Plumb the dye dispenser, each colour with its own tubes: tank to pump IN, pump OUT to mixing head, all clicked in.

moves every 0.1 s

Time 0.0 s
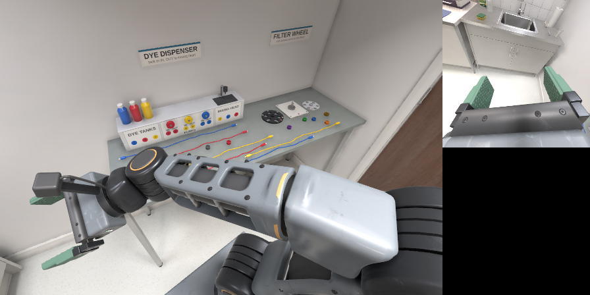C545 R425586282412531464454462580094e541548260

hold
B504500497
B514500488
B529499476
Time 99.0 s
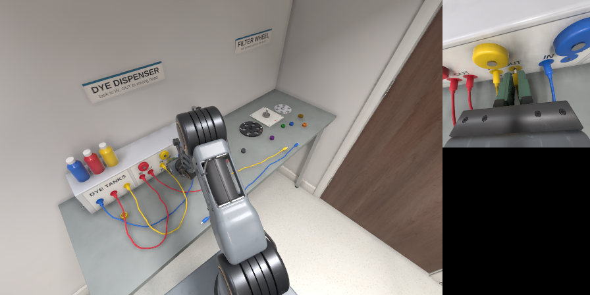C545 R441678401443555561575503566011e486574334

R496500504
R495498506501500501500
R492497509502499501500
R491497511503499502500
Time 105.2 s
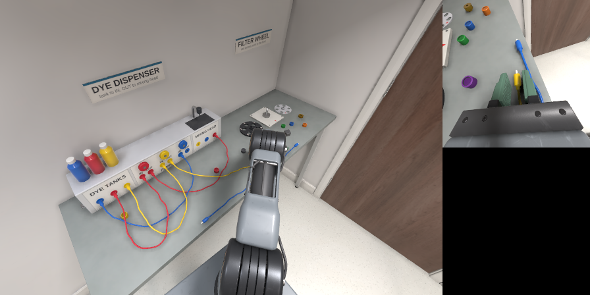C545 R579687434572551547555500416024e530602351

R501503501500500500476
hold
hold
hold
hold
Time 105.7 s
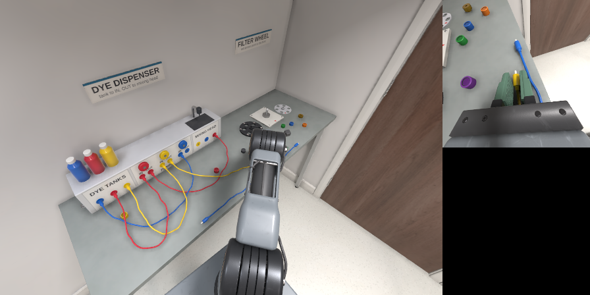C545 R580687433572551547554500416013e530602351

R500503502500499500500
hold
hold
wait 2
R492489499496496503500
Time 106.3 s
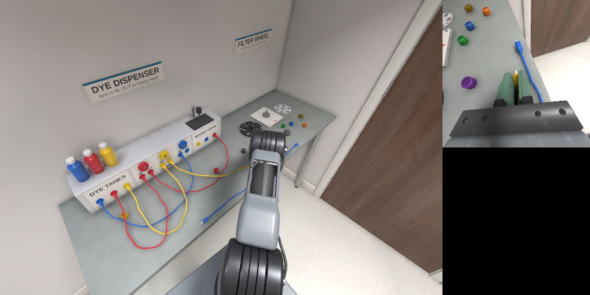C545 R580687434572551547555500416012e530602351

R483475498492492505500
R470465497489485507500
R459470494486480509500
R450480494486476509500
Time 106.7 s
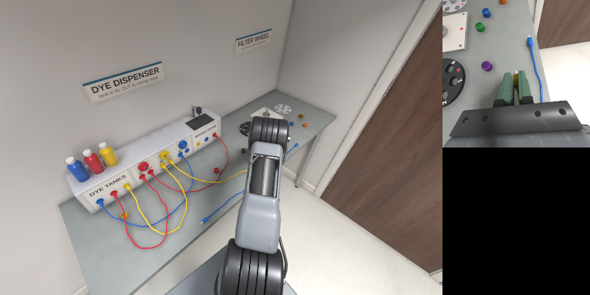C545 R571677433560562551567495426012e527586345

R445490493488474509500
R442498493490472508500
R441500492493471507500
R440501492496471507500
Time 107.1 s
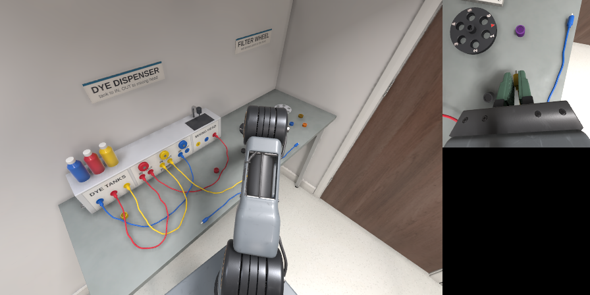C545 R546674429528577558592495461012e522576340

R440501492497470507500
R439502491499470507500
R439502491500470507500
R439500491503470507500
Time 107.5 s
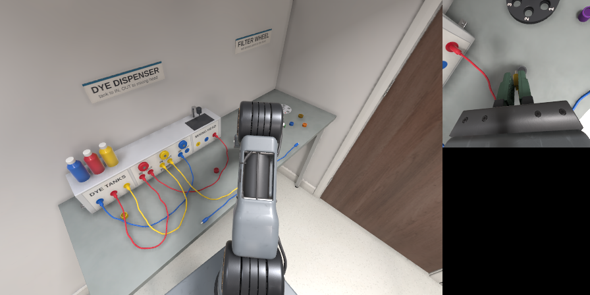C545 R521674426495579561600504502012e518572338

R439500491506471507500
R438499491509472506500
R439500492511473506500
R439502496515474506500
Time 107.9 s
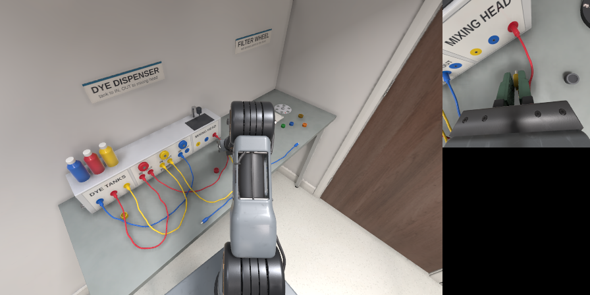C545 R496673423464570562590510542012e513572338

R442505501517476505500
R453509509517482504500
R465512514515487503500
R480509512509493501500
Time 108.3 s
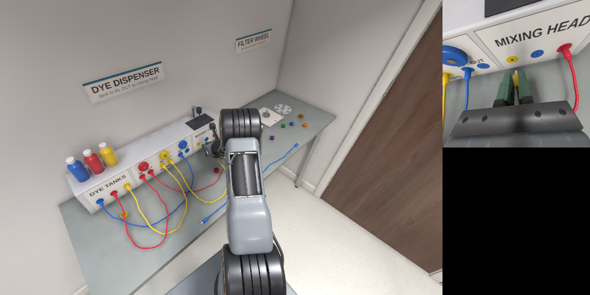C545 R476676426444553563575502566012e508581344

R491504507
hold
hold
hold
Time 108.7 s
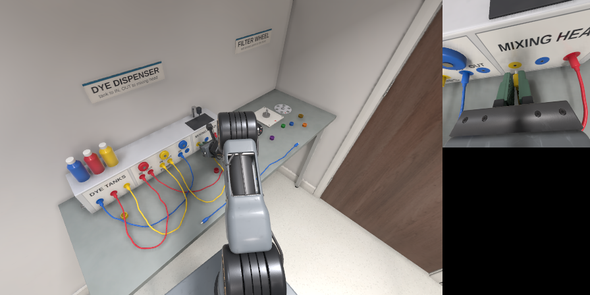C545 R474678427442551563574500567012e507583345

R497500503500500501500
R494500505
R494501506501500500500
R496501504
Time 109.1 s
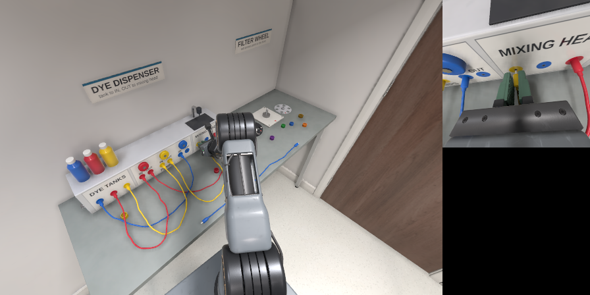C545 R472678429442551564574500567012e506584346

R496500505
R494499506501500501500
R492498508
R491498510502500501500
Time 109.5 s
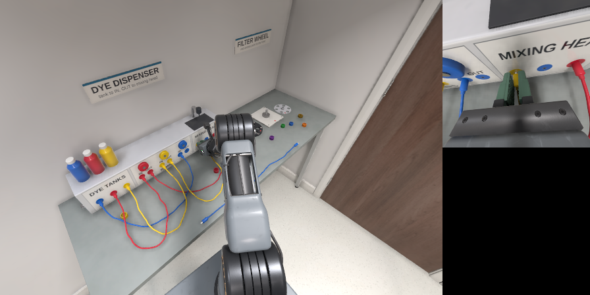C545 R470678431442551564574500567012e505586347

R490497511
R488497512503500502500
R488497512
R489497511
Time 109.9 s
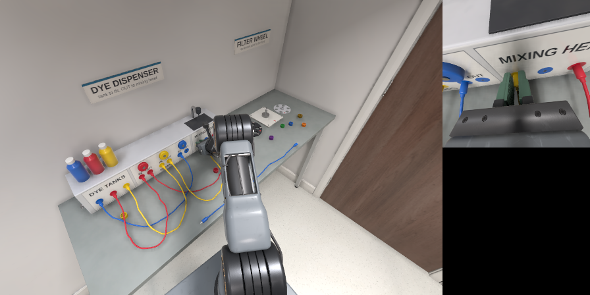C545 R469678432442551564574500567012e504586347

R489497512
R490497511
R494499506502499502500
R498500502501500501500
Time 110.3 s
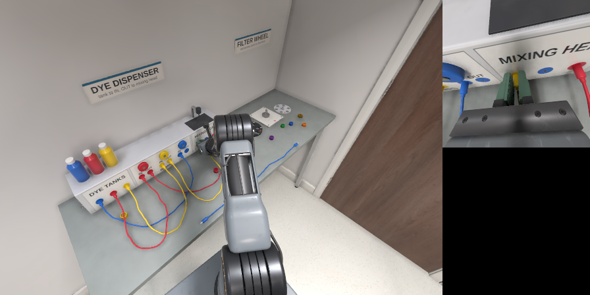C545 R469678432442551564574500567012e504586347

R499500500500500500500
R500501498
R500501498
R501501498
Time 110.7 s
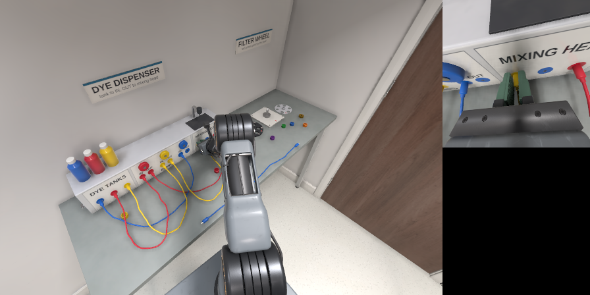C545 R470678431443551564574500567012e505586346

hold
R501501498
R501501498499500500512
R501501499
R500501500
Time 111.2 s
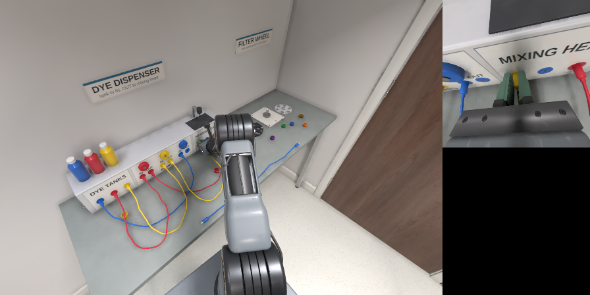C545 R470678431442550564574500567012e505586346

hold
R500500500
R499500499
hold
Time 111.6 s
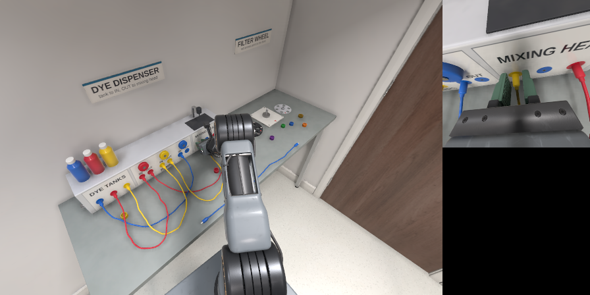C545 R470678431442551564574500567024e505586346

R499500500
hold
R499500500
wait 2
R509492487501497498500
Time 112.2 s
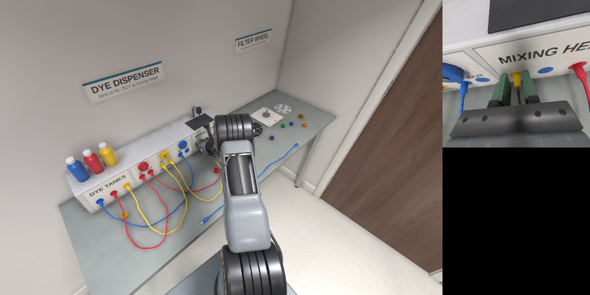C545 R470678431442551564574500567024e505586346

R518484472502492497500
R523482457503484494500
R520489448503476492500
R516495441502471492500
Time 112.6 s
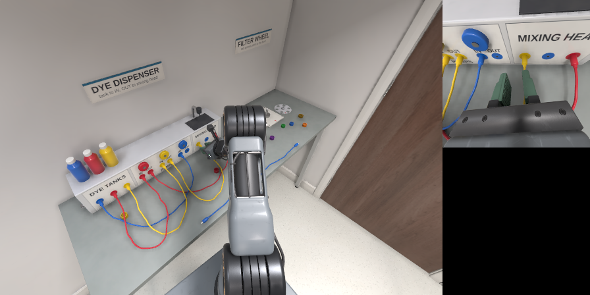C545 R477672419436553556563493578024e511575341

R513499438501469493500
R511501439500469494500
R511502439500468495500
R511501440499469497500
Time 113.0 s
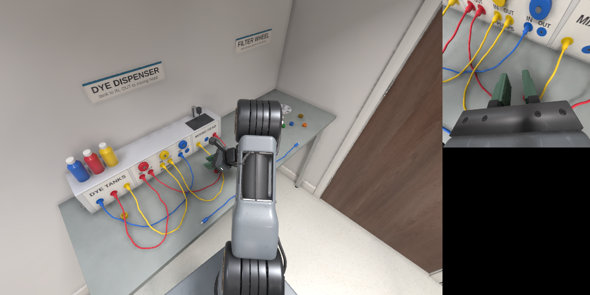C545 R482672391422559522518487597024e518569336

R511502440498468498500
R511502442497468498500
R511504444496468499500
R512508447494468500500
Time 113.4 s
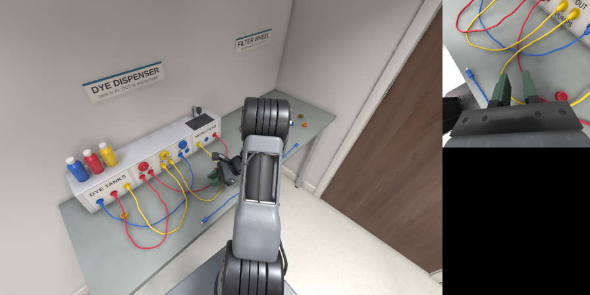C545 R487672367422561486475490596024e520567334

R511512450493469500500
R510514456492471501500
R509514463492474501500
R506510477494483500500
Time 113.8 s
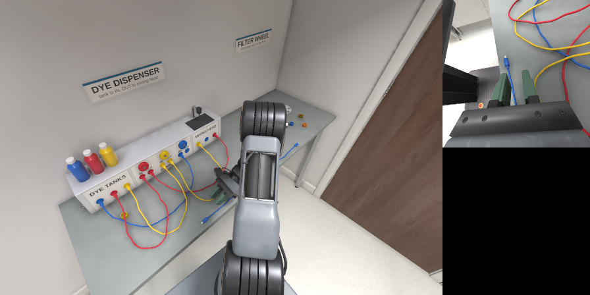C545 R491677349434556450438498579024e520572338

R502504492498493500500
hold
hold
R492504492
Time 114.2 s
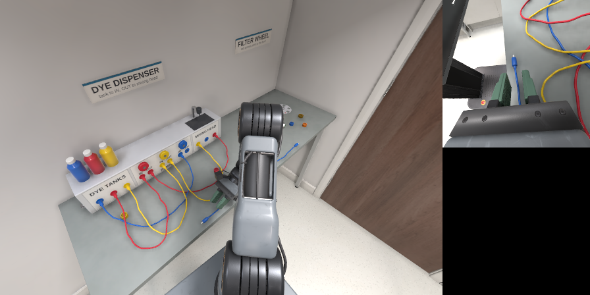C545 R491678347437555445434500575024e519573339

R483509482500499500500
R479513477
R480515479
R486515485
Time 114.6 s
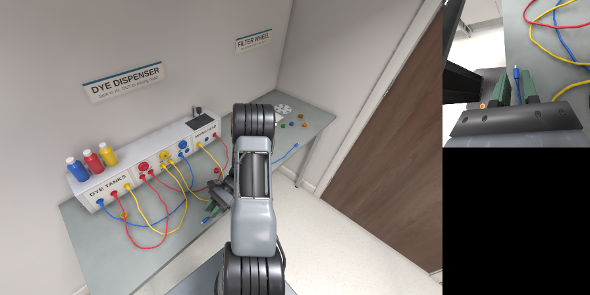C545 R485682340438555444433500574024e514574340

R492512492
R497507497
hold
R500501500500499500476
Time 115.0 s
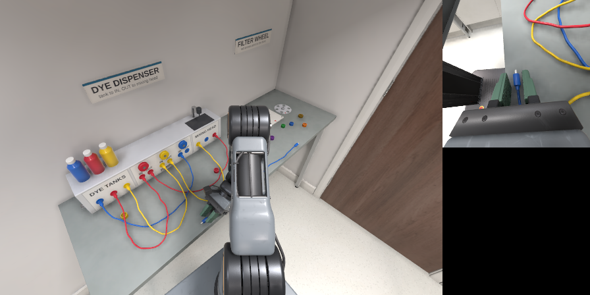C545 R482686336438555444433500574024e513576342

hold
R500501500500500500500
hold
hold
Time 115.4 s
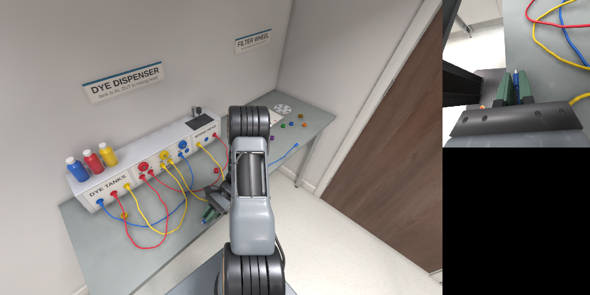C545 R482686336439555443432500574012e513577342

hold
hold
hold
R498487507503504500500
R497471515506509500500
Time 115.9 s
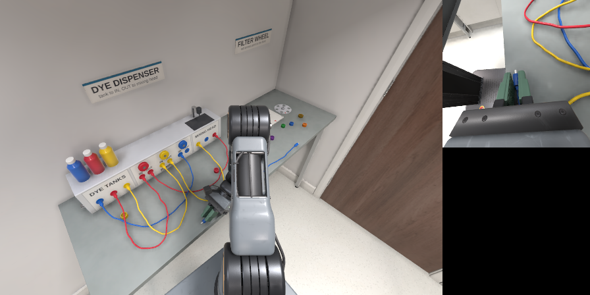C545 R482685337437556445434499575011e513575340

R496456521511514499500
R496448524514517500500
R495443526516519501500
R495441527517519501500
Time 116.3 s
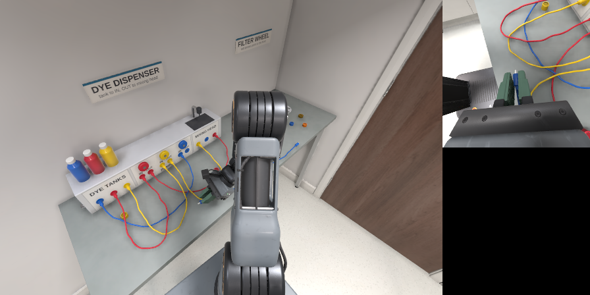C545 R480664347428564473453484587011e514556322

R495440528518519502500
R496440528519518503500
R496440528519517505500
R495439529518516506500
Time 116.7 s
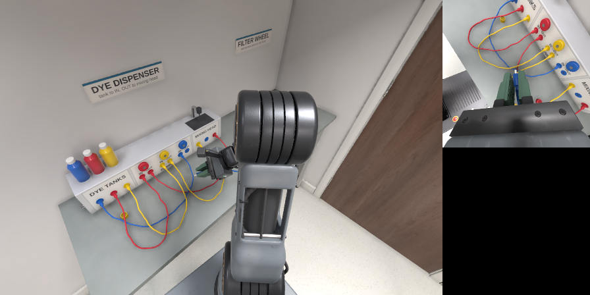C545 R478639359423564510477459588011e513544297

R495441529517515507500
R495440531516514508500
R495441532515513509500
R495443534513513509500
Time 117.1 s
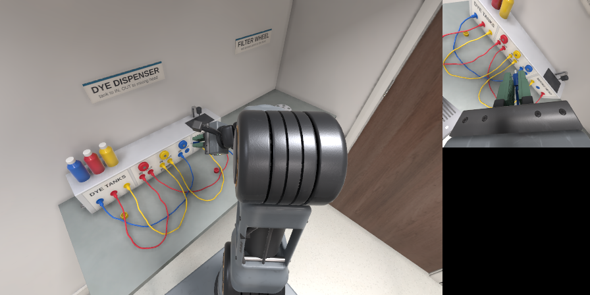C545 R476615372423550539500439579011e513541282

R494448540511512510500
R493460545507511511500
R493494545498511512500
R494527542490511511500
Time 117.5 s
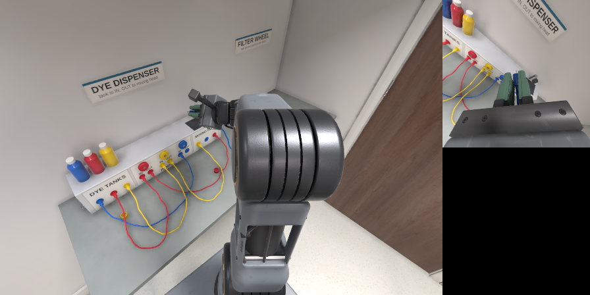C545 R473600389424535555522434572011e512542287

R493550535485511510500
R492559528482511510500
R492563522481511509500
R492564520482511508500
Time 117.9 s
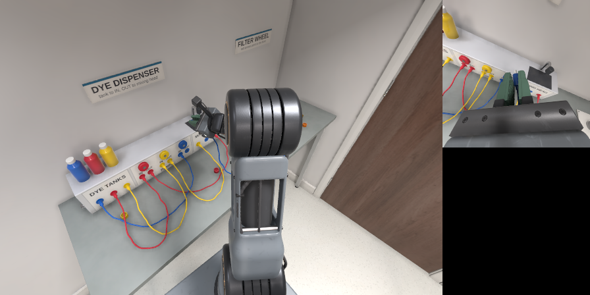C545 R471618401428537558540454579011e510548307

R491565518483512506500
R490565516483512505500
R490565514484512505500
R490565514485512505500
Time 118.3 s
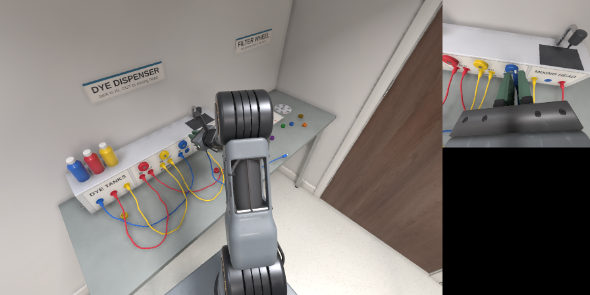C545 R467644408434545560557477579011e506558325

R490565513486512504500
R490562512487511503500
R492553509490509503500
R494541506492507502500
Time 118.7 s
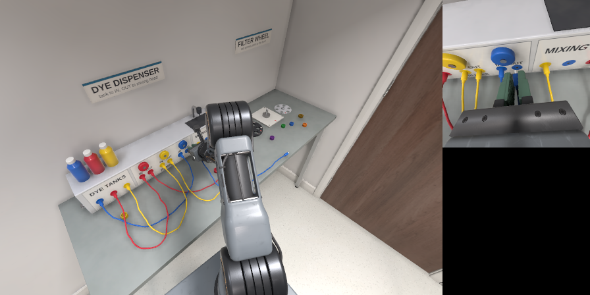C545 R462671414442553562571497570011e501573338

R496525504495505501500
R497509503
R498501501
hold
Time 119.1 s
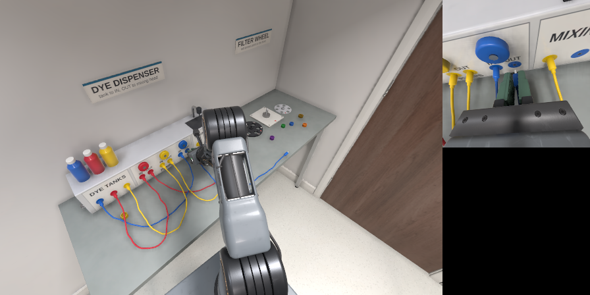C545 R461677416444555562574500567011e499577341

hold
hold
hold
hold
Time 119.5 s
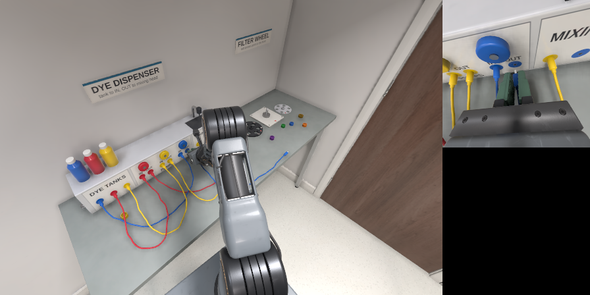C545 R461677415444555562574500567011e499577341

hold
hold
hold
hold
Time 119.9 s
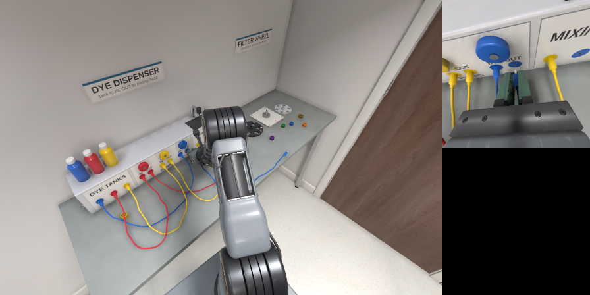C545 R461677415444555562574500567011e499577341

hold
hold
hold
hold
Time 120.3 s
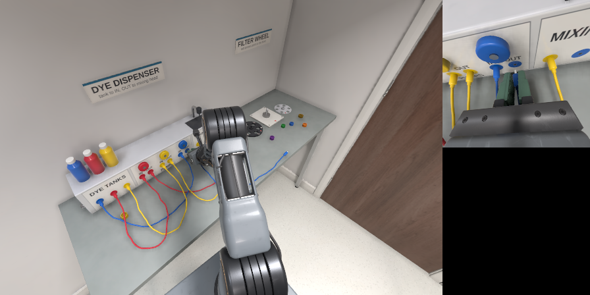C545 R461677415444555562574500567011e499577341

R497501504
R494501507
R494501507
R496500505500501500500
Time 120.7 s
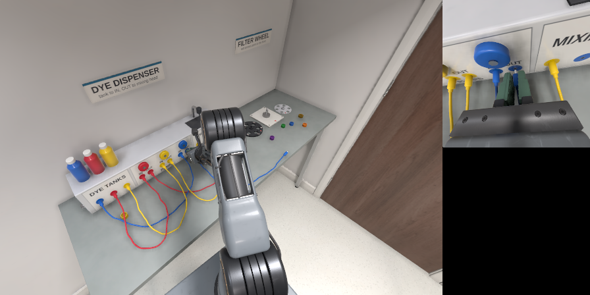C545 R459678417444555562574500567011e498579341

R496499505
R494498506501500501500
R492498508502499501500
R491498510
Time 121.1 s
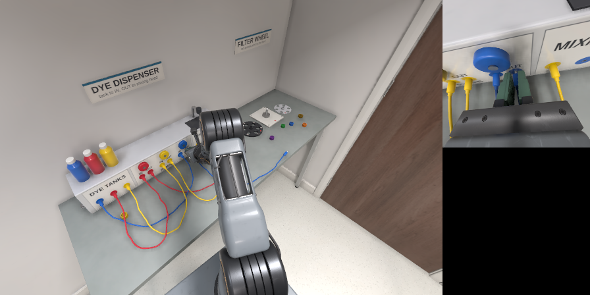C545 R458678419444555562574500567011e497580342

R490497512503499502500
R489497513
R490497512
R489497512
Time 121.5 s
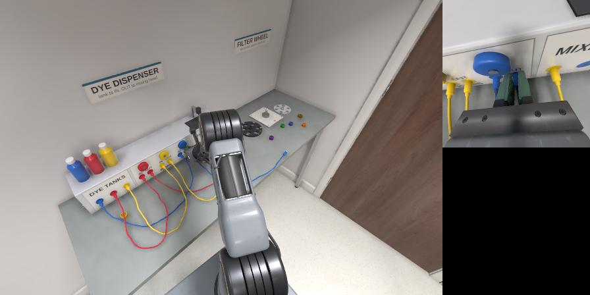C545 R456678420443555561574500568011e496580343

hold
hold
R494498507502500502500
R498500502501500501500
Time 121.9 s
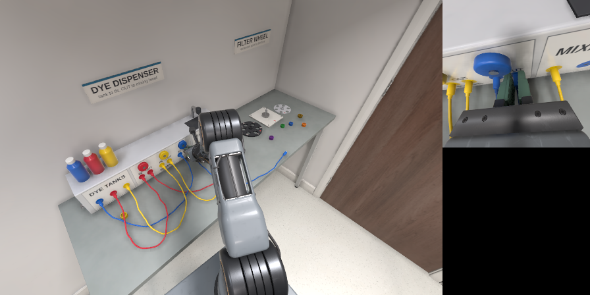C545 R456678420444556561574500567011e496580342

R500500500501500500500
R501501499500500500500
R501501498
R501501499
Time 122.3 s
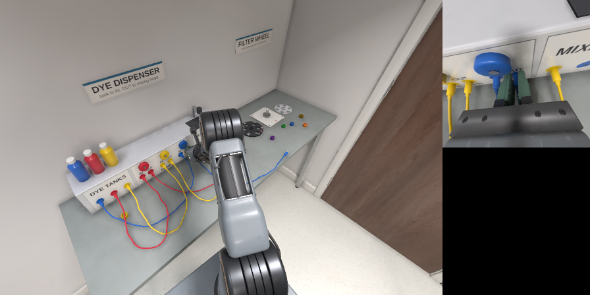C545 R458678419444555562574500567010e497580342

hold
hold
R500501499500500500513
R500501500
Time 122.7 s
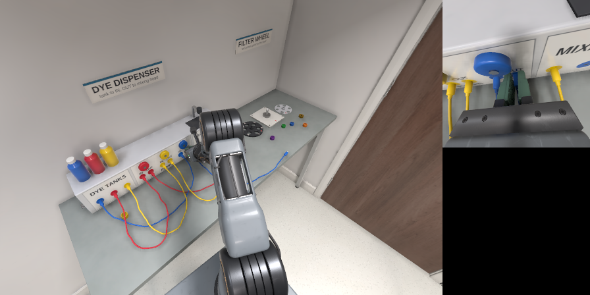C545 R458678420444555562574500567010e497580342

hold
hold
R500501500
hold
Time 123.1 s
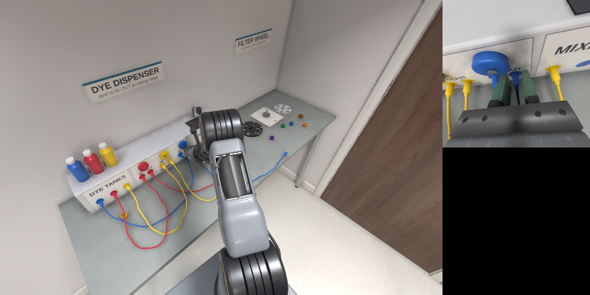C545 R458678420444555562574500567023e497580342

hold
hold
hold
R510492491498500500500
R522486482495502499500
